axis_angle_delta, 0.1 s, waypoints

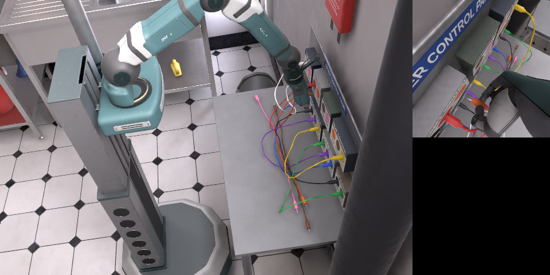R 644 91 248, 28 61 -74, 0 -77 -64, 1, tips 17 35 106, 18 57 108, 6 45 63. Camera 326 -975 1359, -4 64 -76, 99 -9 -13

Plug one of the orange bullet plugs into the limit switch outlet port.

position: 0.2 -0.1 -0.1; rotation: -0.42 -0.91 0.08 0.4; gripper: 0.0; thumb: 0.1 0.4 -0.2; index: 0.1 -0.4 -0.2; middle: 0.0 0.0 0.0
